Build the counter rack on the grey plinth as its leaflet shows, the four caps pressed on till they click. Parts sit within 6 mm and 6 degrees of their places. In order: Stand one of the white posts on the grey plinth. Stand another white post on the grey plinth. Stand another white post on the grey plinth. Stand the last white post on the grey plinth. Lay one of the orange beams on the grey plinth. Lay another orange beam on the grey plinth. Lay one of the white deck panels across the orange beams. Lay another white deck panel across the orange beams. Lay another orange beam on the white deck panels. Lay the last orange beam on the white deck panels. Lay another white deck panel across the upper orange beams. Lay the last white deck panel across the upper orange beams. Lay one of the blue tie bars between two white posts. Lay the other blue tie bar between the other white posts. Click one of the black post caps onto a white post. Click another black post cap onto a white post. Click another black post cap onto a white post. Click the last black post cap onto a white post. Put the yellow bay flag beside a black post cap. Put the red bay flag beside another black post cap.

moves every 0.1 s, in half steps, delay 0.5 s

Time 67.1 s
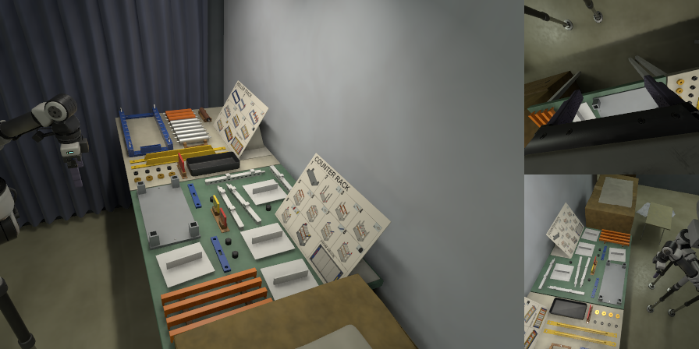C533 R364662488500600501463499593110e284646483

hold
R500496500
R500482500e500482500
R500464500e500466500
R500450500e501454502
R500450500e501454502
R500450500e500450500
R500452500e500452500
R500454500e500454500
R500456500e500456500
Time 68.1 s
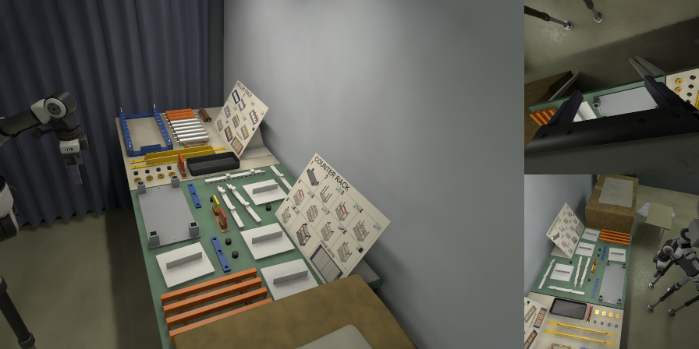C533 R364658488500600501463499593110e284640483

R500464500e497460500
R500478500e497476500
Re497492500
hold
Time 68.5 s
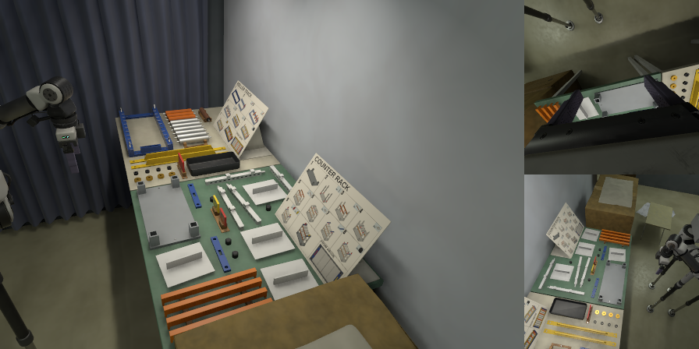C533 R364647488500600501463499593110e284631483

hold
hold
hold
R500500500 B501500500
